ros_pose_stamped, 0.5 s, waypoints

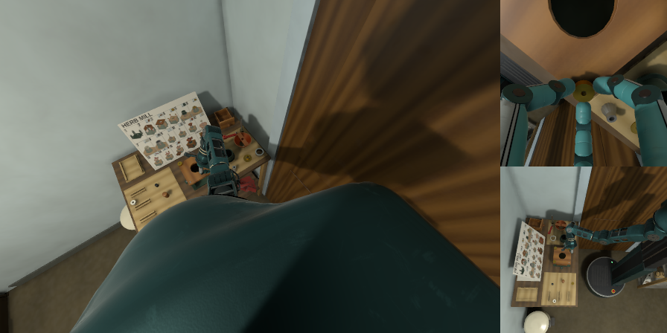R 521 -74 911, 4 -1 -100, 29 -96 2, 24, tips 0 -20 151, 18 11 152, -18 10 152. Base. Camera 82 -34 1702, 38 -25 -89, -55 -84 0
pose: {position: {x: 0.5207, y: -0.0739, z: 0.9106}, orientation: {x: 0.989, y: 0.149, z: 0.018, w: 0.007}}
gripper: {position: 0.0243}
thumb: {thumb_x: 0.0000, thumb_y: -0.0198, thumb_z: 0.1512}
index: {index_x: 0.0184, index_y: 0.0106, index_z: 0.1525}
middle: {middle_x: -0.0175, middle_y: 0.0101, middle_z: 0.1519}
base: {forward: 0.0000, left: 0.0000, turn_left: 0.000}

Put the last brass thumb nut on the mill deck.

pose: {position: {x: 0.5219, y: -0.0740, z: 0.9102}, orientation: {x: 0.825, y: 0.565, z: 0.015, w: 0.014}}
gripper: {position: 0.0353}
thumb: {thumb_x: 0.0000, thumb_y: -0.0259, thumb_z: 0.1528}
index: {index_x: 0.0224, index_y: 0.0136, index_z: 0.1521}
middle: {middle_x: -0.0223, middle_y: 0.0127, middle_z: 0.1526}
base: {forward: -0.0001, left: 0.0000, turn_left: 0.000}
